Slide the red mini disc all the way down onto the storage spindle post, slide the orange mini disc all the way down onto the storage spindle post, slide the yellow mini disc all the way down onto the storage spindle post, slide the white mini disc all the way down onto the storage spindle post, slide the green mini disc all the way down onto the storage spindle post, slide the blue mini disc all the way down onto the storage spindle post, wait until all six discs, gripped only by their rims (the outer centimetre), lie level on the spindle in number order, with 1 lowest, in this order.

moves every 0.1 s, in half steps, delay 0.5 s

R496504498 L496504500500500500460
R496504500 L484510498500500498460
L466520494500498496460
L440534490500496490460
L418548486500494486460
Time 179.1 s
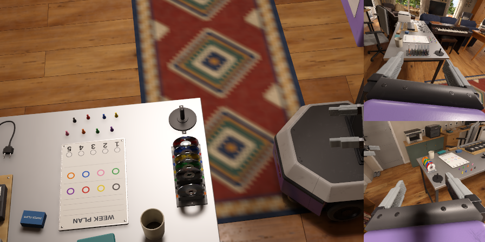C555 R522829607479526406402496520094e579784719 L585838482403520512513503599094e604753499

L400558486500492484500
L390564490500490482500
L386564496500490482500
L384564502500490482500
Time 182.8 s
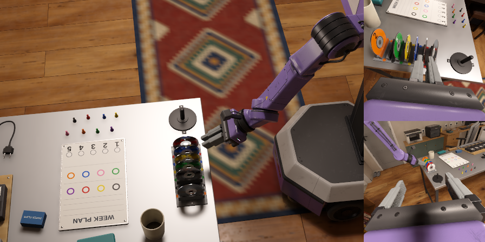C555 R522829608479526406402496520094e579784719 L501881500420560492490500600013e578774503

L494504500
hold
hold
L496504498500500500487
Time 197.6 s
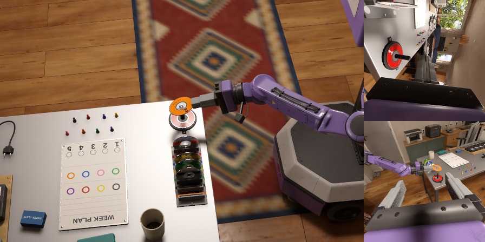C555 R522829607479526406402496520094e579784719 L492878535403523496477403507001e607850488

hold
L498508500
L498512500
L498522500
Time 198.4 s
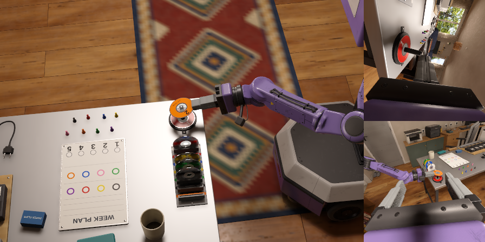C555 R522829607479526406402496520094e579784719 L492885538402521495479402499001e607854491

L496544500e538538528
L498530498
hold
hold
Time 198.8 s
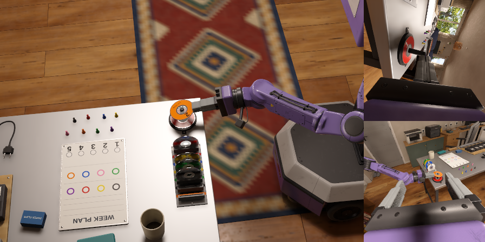C555 R522829607479526406402496520094e579784719 L492891538402521495479402499001e609857494

hold
hold
L496504500500498500514
L496504500500498500511
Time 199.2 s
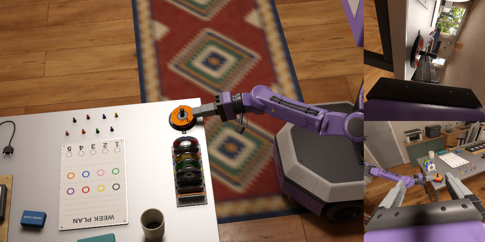C555 R522829607479526406402496520094e579784719 L492896538402521495479402499001e612862499

hold
hold
hold
hold
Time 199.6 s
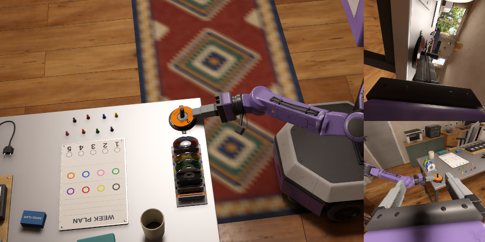C555 R522829607479526406402496520094e579784719 L492896538402521495479402499015e612862499

L506502500
L520500500
L532498496492504498500
L538496486480510494500
L536492472468514490500
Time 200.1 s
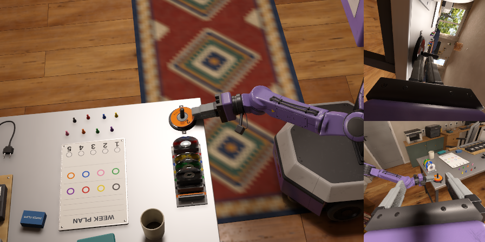C555 R522829607479526406402496520094e579784719 L492896538402521494479402499012e612863499

L526490458462516488500
L516488450460518488500
L508486446460518486500
L506488446460518486500
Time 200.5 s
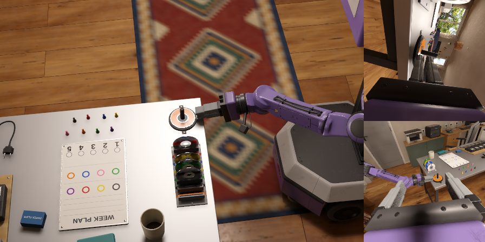C555 R522829607479526406402496520094e579784719 L497895538402522495478402503012e615861495

L502486446460518488500
L502488446460518488500
L500486444460518488500
L500486444460518486500
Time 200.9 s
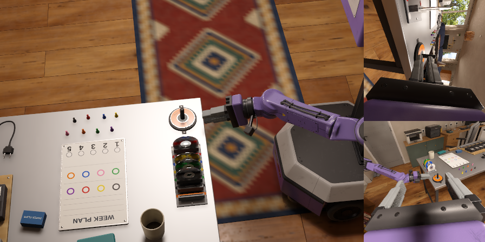C555 R522829607479526406402496520094e579784719 L501893530404528499473408528012e617851485

L502486444460518486500
L502486444460516488500
L502486444460516488500
L500486444460518488500
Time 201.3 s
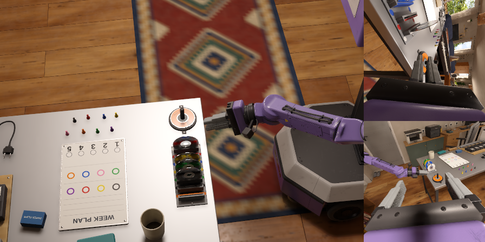C555 R522829607479526406402496520094e579784719 L502890521406535502471420552012e617841478

L500486444460518486500
L500488444460518486500
L500488444460516486500
L500488444460518488500
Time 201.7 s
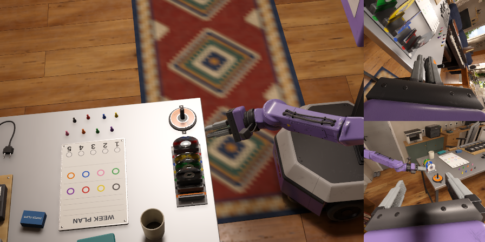C555 R522829607479526406402496520094e579784719 L503887511409542502472437572012e618831474

L498488444460518488500
L494490444460518488500
L488494444460518488500
L478504450462516488500
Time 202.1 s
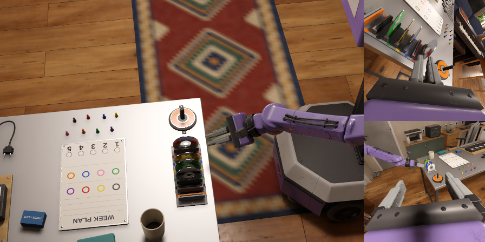C555 R522829607479526406402496520094e579784719 L504884501414551499476461589012e619823471

L466516458464516488500
L458526472472512490500
L456530482
L464526492e488516506
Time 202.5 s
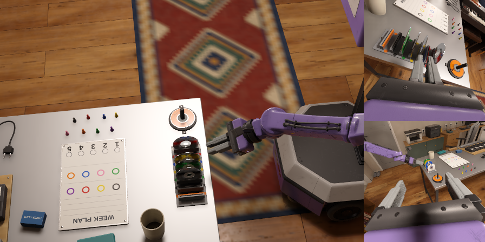C555 R522829607479526406402496520094e579784719 L504882492417555496484482597012e620819470

L478516496
hold
L496504498
hold
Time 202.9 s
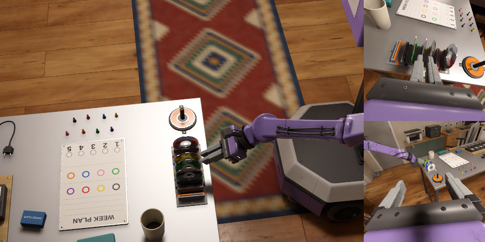C555 R522829607479526406402496520094e579784719 L498885487420559493491500600012e614821471

hold
L496504500500500500488
hold
hold
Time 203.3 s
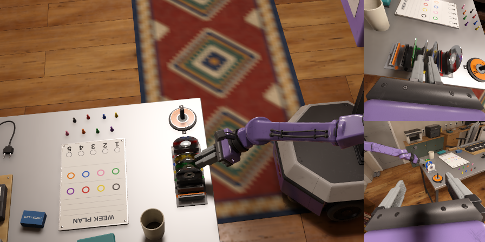C555 R522829607479526406402496520094e579784719 L496886486420559492491500600012e612823472

hold
hold
hold
hold
hold
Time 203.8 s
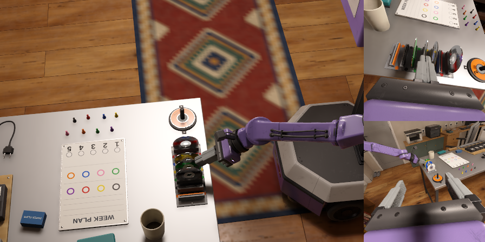C555 R522829607479526406402496520094e579784719 L496886486420559492491500600001e612823472

L496486500
L496456500
L496426500506498502500
L498416500516492504500
L498420502528488508500
L496428508536484510500
L496436518540482512500
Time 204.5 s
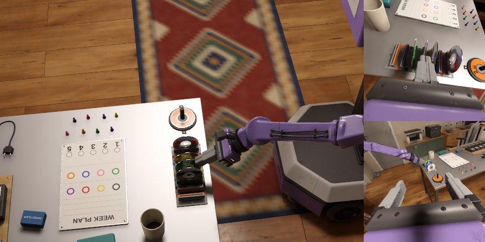C555 R521829607479526406402496520094e579784719 L496882486420559492491500600001e613822472

L494442530542482512500
L494456546544482514500
L492472558544482514500
L492492566542482512500
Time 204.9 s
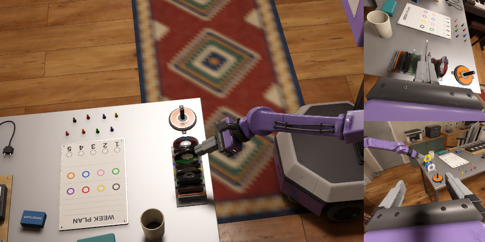C555 R522829607479526406402496520094e579784719 L496870487418557495485487598001e617817470

L492506572542482512500
L492514574542482512500
L492518574542482514500e498530506
L490518574542482514500e496540510
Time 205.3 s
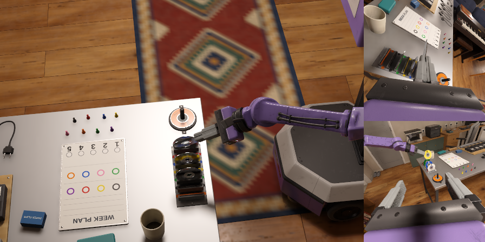C555 R522829607479526406402496520094e579784719 L496861494414551499477461589001e618816470

L492520572544482514500
L492520572544480514500
L492520572544480512500
L492524574542480512500
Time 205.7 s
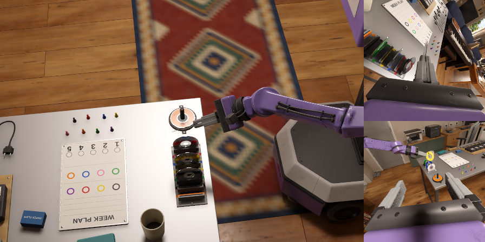C555 R522829607479526406402496520094e579784719 L494862508410543502471436572001e615820471

L492528572542482512500
L492538570542482514500
L492546564542482514500
L494558556542480512500
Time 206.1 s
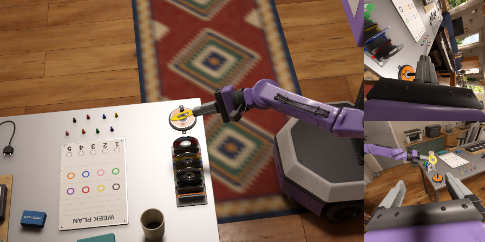C555 R522829607479526406402496520094e579784719 L494865519407536502470420552001e612830475

L496566544542480512500
L496570532538484512500
L496568518530488510500
L498554510518492506500
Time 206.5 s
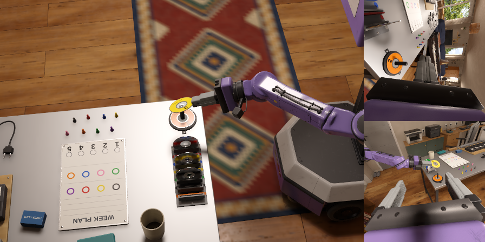C555 R522829607479526406402496520094e579784719 L492871533404527499473407524001e608842481

L498534504
L498516500
hold
hold
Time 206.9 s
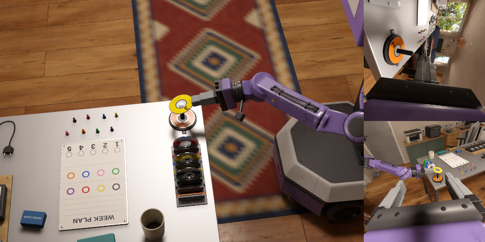C555 R522829607479526406402496520094e579784719 L492881538402522495478402503001e609853490

hold
L498506500
L498510500
L498520500
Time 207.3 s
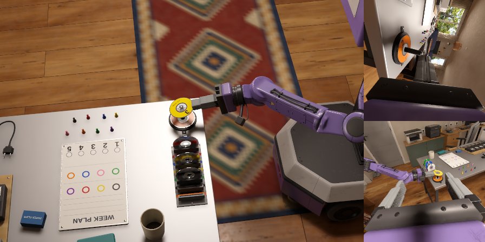C555 R522829607479526406402496520094e579784719 L492884538402521494479402499001e609856492

L498530500
L498544500e518514508
L498552500e518520512
L496552500e522526518
L496544500e526526518
L496528500e524518512
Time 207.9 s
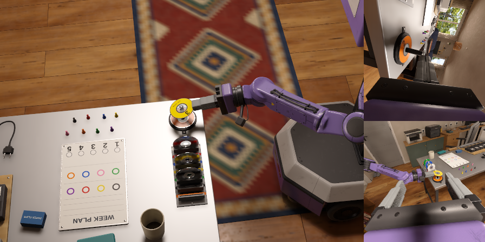C555 R522829607479526406402496520094e579784719 L492886538402521494479402499001e609856493

hold
hold
hold
hold
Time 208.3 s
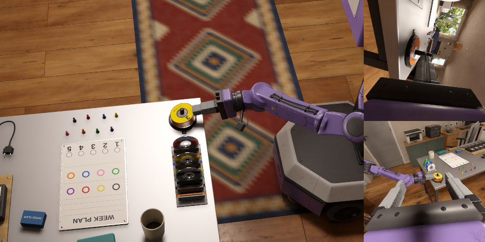C555 R522829607479526406402496520094e579784719 L492894538402521494479402499001e611861497

hold
hold
hold
hold
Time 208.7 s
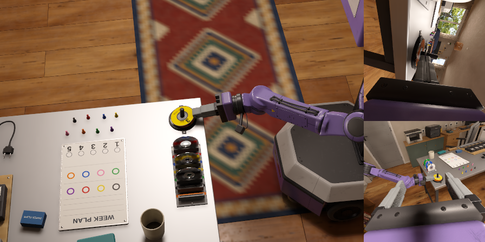C555 R522829607479526406402496520094e579784719 L492896538402521494479402499001e612862498

L496506500500500500514
L496506500500500500511
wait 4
L506502502
L520500502
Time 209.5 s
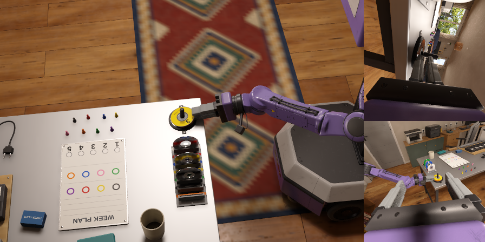C555 R522829607479526406402496520094e579784719 L492896538402521494479402499012e612862499

L530498498494504498500
L532496492480508494500
L528494486468514490500
L522492480462516488500
L514488472460518486500
L510488470460518486500
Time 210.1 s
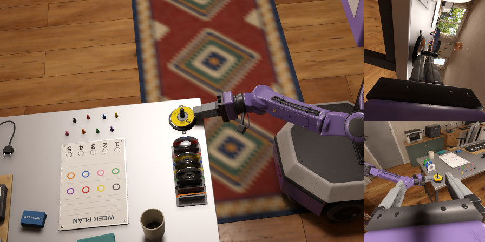C555 R521829607479526406402496520094e579784719 L495895538402521495479402500012e614862497

L506486468460518486500
L504486468462518488500
L502486466460518488500
L500488466460518488500
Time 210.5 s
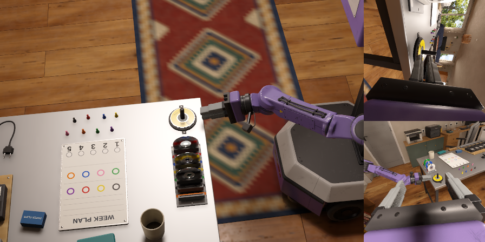C555 R522829607479526406402496520094e579784719 L500893536404526498474406521012e615855489

L500486466460518486500
L500486466460518486500
L498486464460518486500
L498486466460518486500
